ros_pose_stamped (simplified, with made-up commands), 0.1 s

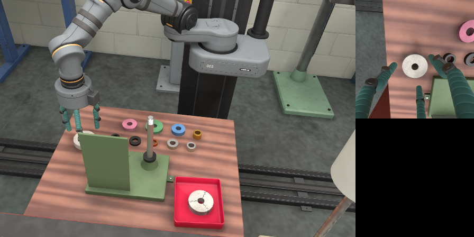R 449 -423 772, 0 0 -100, -71 70 0, 87. Base. Camera 1136 -118 1499, -74 0 -67, -7 99 8
pose: {position: {x: 0.4495, y: -0.4229, z: 0.7722}, orientation: {x: -0.387, y: 0.922, z: 0.002, w: 0.000}}
gripper: {position: 0.0873}
base: {forward: 0.0000, left: 0.0000, turn_left: 0.000}

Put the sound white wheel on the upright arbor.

pose: {position: {x: 0.4493, y: -0.4224, z: 0.7692}, orientation: {x: -0.387, y: 0.922, z: 0.002, w: 0.001}}
